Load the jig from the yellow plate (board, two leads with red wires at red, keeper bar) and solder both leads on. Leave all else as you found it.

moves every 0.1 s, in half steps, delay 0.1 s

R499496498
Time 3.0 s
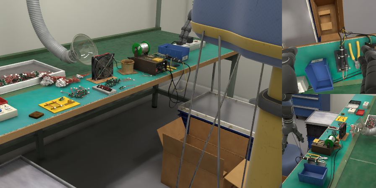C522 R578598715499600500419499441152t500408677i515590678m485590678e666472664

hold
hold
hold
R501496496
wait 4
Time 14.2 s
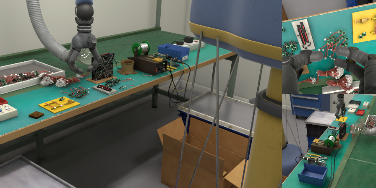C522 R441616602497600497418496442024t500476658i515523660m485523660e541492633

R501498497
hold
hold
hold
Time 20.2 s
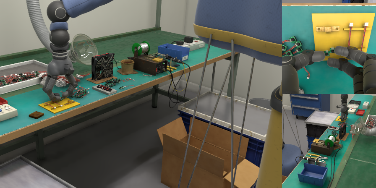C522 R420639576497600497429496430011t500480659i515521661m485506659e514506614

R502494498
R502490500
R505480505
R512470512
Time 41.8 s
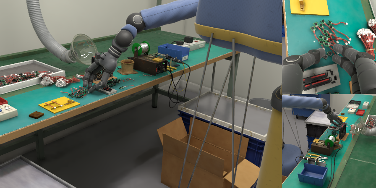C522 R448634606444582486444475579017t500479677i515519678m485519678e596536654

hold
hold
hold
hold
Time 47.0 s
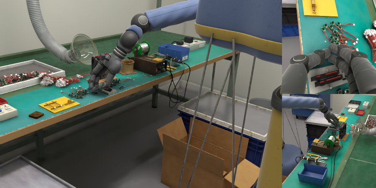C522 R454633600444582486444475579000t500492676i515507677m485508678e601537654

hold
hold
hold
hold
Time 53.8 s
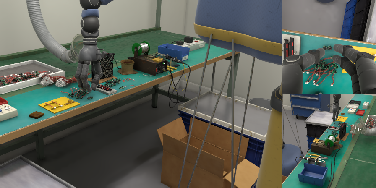C522 R450627585501599483445486418018t500479677i515520678m485520678e536491642

R501488494517468503500
R499486494517468503500
R499490494514474502500
R497490496511482502500
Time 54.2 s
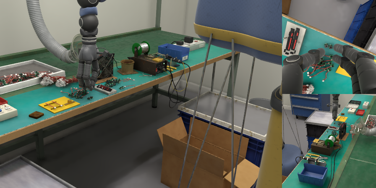C522 R450624585500600495467495406018t500479677i515520678m485520678e530484639

R499494496506488501500
hold
hold
hold
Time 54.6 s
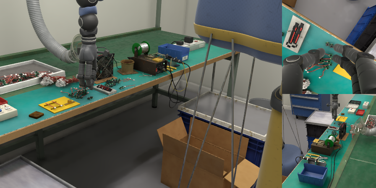C522 R450623585500600500476500403018t500479677i515520678m485520678e527482637

hold
Rt500496501i500503501m500504501
Rt500480506i500520506m500520506
Rt500454506i500545506m500545506
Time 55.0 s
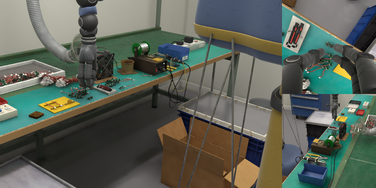C522 R450623585500600500476500403020t500478677i515521678m485520678e527482637

Rt500441500i500551502m500551502
Rt500451494i500549494m500549494
Rt500474493i500531493m500531493
Rt500488495i500516495
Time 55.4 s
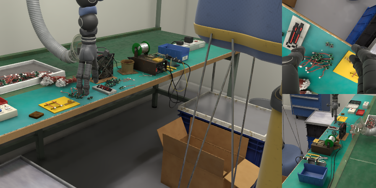C522 R450623585500600500476500403133t500419681i515575683m485574683e527482637

hold
Rt500497499
Rt500499500
Rt500501500
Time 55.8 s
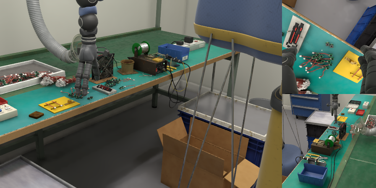C522 R450623585500600500476500403152t500408676i515590678m485590678e527482637

hold
Rt500507500i500494500m500494500
Rt500513500i500488500m500488500
R502500498502498500500t500512500i500488500m500488500
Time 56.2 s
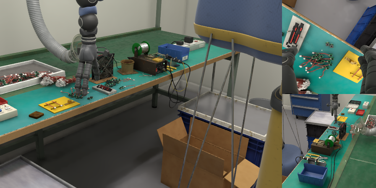C522 R450623585500600500476500403152t500408676i515590678m485590678e527482637

R502500498502496500500t500510500i500489500m500489500
R501500496502496500500t500507500i500489500m500489500
R501500496504494499500t500506500i500489500m500489500
R501500496504492499500t500505500i500489500m500489500
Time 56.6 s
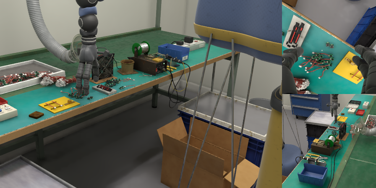C522 R450624585500600501478501403125t500425677i515573678m485573678e527481636

R501500496504492499500t500506500i500489500m500489500
R503500495504492499500t500507500i500489500m500489500
R503500495504492499500t500508500i500489500m500489500e488490490
R503500495504490499500t500509500i500488500m500489500
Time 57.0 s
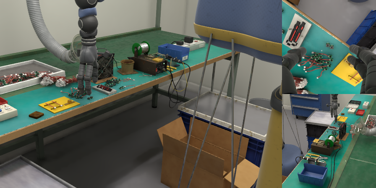C522 R451625584500600504484504401104t500432677i515559678m485559678e525481635

R501498496506490499500t500509500i500488496m500488496
R503500495506492499500t500509499i500488490m500488490
R503500495504492499500t500509499i500487483m500488484
R503500495504490499500t500509499i500489486m500489486
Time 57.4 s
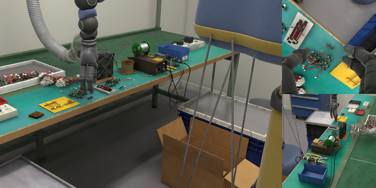C522 R451625584500600507490507401081t500442677i515545676m485545676e522479632

R501500496504492499500t500512492i500490492m500489492
R501500496504494499500t500512488i500490498m500489497
R501500496504494499500t500513484i500494499m500494499
R504500497502494500500t500511490i500495500m500494500
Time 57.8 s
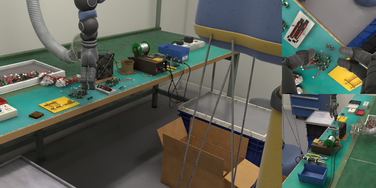C522 R452625583500600510496510401048t500458669i515529660m485529661e521478631

Rt500509495i500495500m500495500
R502500498502498500500t500506499
Rt500505500
R499500496t500506500
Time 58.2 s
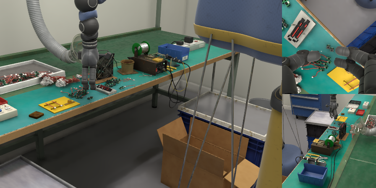C522 R452626583500599510499510401031t500469659i515523660m485523660e520478630

Rt500504499m500499499
R500500498t500501500m500499500
R502500498t500500499i500499500
Rt500502499i500497499m500498499
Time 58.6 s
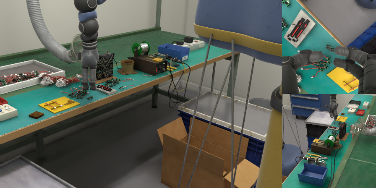C522 R452626583500599511499511401023t500475658i515522660m485521660e520478630

R499500496t500502500i500501500m500501500
Ri500501500m500501500
R500500498
R502500498
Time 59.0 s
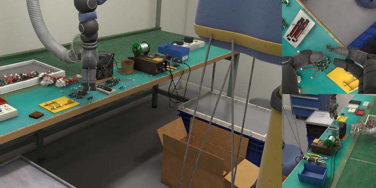C522 R452627583500599511499511401022t500477658i515521660m485521660e520479630

R502500498
R500500498
R500500498
hold
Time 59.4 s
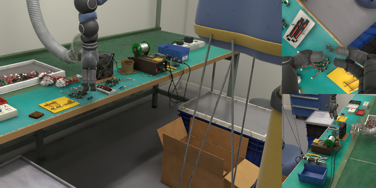C522 R452627583500599511499511401022t500477658i515521660m485521660e520479630

R499502496
hold
R502502498
R500502498
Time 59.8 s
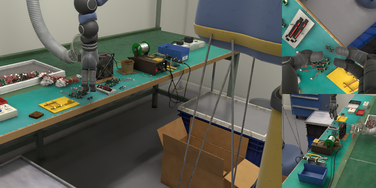C522 R452628583500599511499511401022t500477658i515521660m485521660e520479630

R500502498
R500502498
hold
R500502498
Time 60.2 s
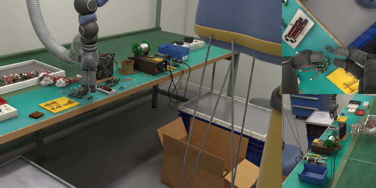C522 R452629583500599511499511401022t500477658i515521660m485521660e520480629

R500504498
R502506498
R500506498
R500508498
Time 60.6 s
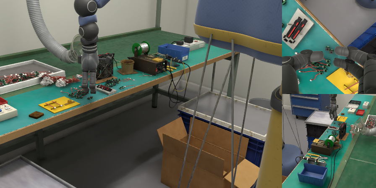C522 R452630583500599511499511401022t500477658i515521660m485521660e520481629

R499510496
R501512496
R502512498
R502512498
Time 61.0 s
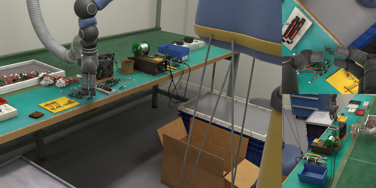C522 R452632583500599511499511401022t500477658i515521660m485521660e520483629

R500514498
R500512498500500500500
R500508498
R500504498
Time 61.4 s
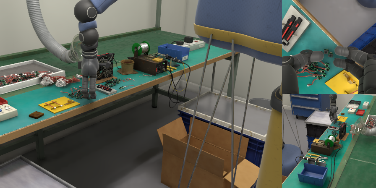C522 R452636583500599511499511401022t500477658i515521660m485521660e520486628

hold
hold
R502498498
hold
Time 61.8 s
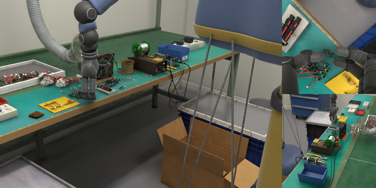C522 R452637583500599511499511401022t500477658i515521660m485521660e520486628

hold
R502498500
hold
hold
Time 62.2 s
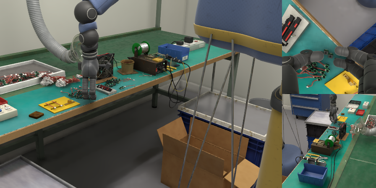C522 R452637583500599511499511401022t500477658i515521660m485521660e520486628

hold
hold
hold
hold
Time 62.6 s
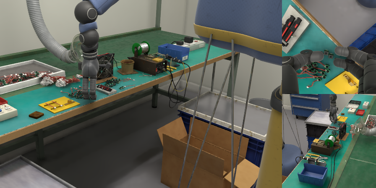C522 R452637583500599511499511401022t500477658i515521660m485521660e520486628

hold
hold
R499500496
R499502494
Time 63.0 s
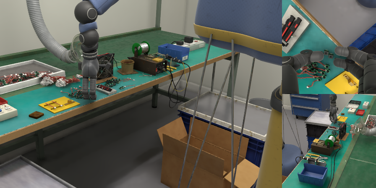C522 R452637583500599511499511401022t500477658i515521660m485521660e520486628

R501504494500502500500
R501506496
R499506496
hold
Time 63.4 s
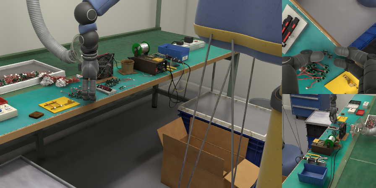C522 R452638583500599511498511401022t500477658i515521660m485521660e520487628

R500500498
R502500500
R502500498
R500500498
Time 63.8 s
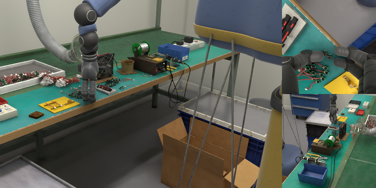C522 R452639583500599511498511401022t500477658i515521660m485521660e520488627

R500500498
R500500498
hold
hold
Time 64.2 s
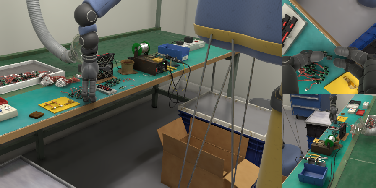C522 R452639583500599511498511401022t500477658i515521660m485521660e520488627

R502498498
hold
hold
hold
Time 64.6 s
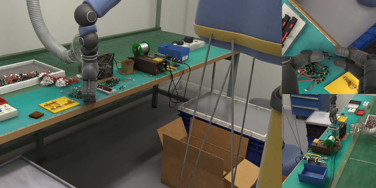C522 R452640583500599511498511401022t500477658i515521660m485521660e520489627

hold
hold
hold
hold
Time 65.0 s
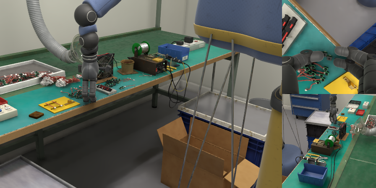C522 R452640583500599511498511401022t500477658i515521660m485521660e520489627

hold
hold
hold
hold
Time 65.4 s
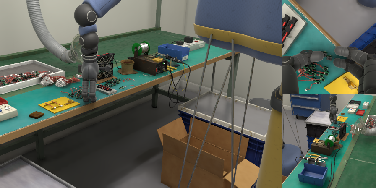C522 R452640583500599511498511401022t500477658i515521660m485521660e520489627

hold
hold
hold
hold
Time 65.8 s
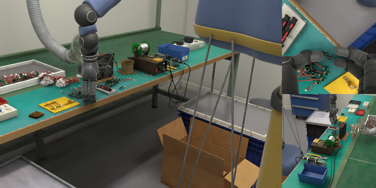C522 R452640583500599511498511401022t500477658i515521660m485521660e520489627

hold
hold
hold
hold
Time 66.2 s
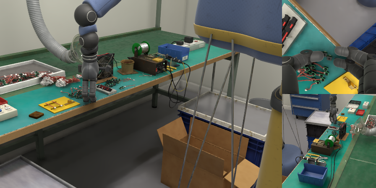C522 R452640583500599511498511401022t500477658i515521660m485521660e520489627

hold
hold
hold
hold
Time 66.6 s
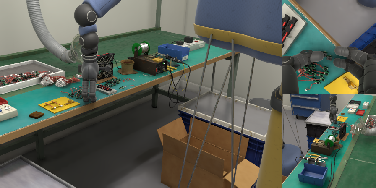C522 R452640583500599511498511401022t500477658i515521660m485521660e520489627

hold
R500500498
hold
hold
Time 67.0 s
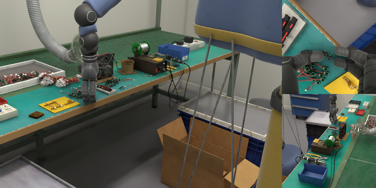C522 R452640583500599511498511401022t500477658i515521660m485521660e520489627

hold
R500500498
hold
R500498498
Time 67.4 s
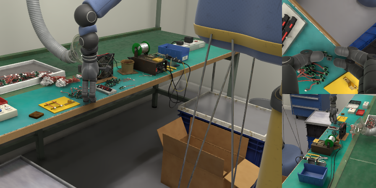C522 R452640583500599511498511401022t500477658i515521660m485521660e520489627

hold
hold
hold
Rt500500501
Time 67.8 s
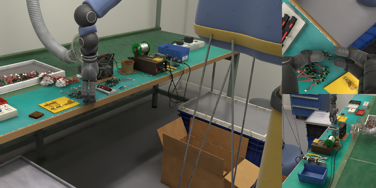C522 R452640583500599511498511401022t500477658i515521660m485521660e520489627

hold
hold
R502498498t500500501
hold
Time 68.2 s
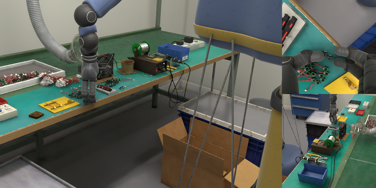C522 R452640583500599511498511401021t500477659i515521660m485521660e520489627

hold
hold
hold
hold
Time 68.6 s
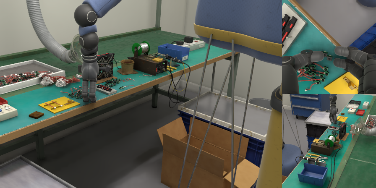C522 R452640583500599511498511401021t500477659i515521660m485521660e520489627

hold
hold
hold
hold
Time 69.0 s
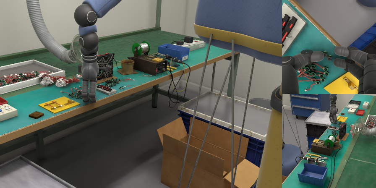C522 R452640583500599511498511401021t500477659i515521660m485521660e520489627

hold
Rt500499500
hold
hold
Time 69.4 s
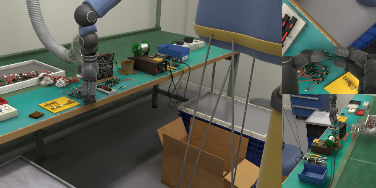C522 R452640583500599511498511401021t500477659i515521660m485521660e520489627

hold
hold
hold
hold
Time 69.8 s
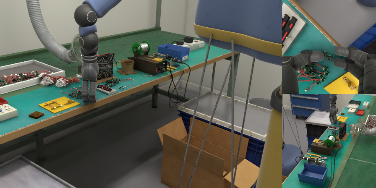C522 R452640583500599511498511401022t500477659i515521660m485521660e520489627

hold
hold
Rt500501500
hold
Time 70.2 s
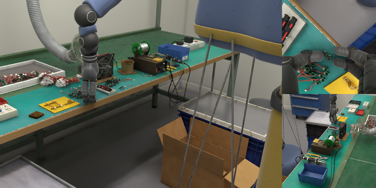C522 R452640583500599511498511401022t500477659i515521660m485521660e520489627

hold
R500500498
R500502500
R500502502t500499500
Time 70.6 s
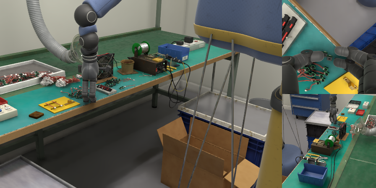C522 R452640583500599511498511401021t500478658i515521660m485521660e520489627

R503502506t500500501
R503502506t500501500i500498500m500498500
Rt500503499i500497499m500498499
R500498500m500498499
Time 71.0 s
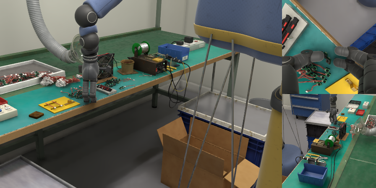C522 R452641584500599511498511401020t500478658i515521660m485521660e520489628

Rt500503499i500498499m500498499
Ri500498499m500498499
Rt500502499i500498499m500497499
Rt500498501i500501501m500501501
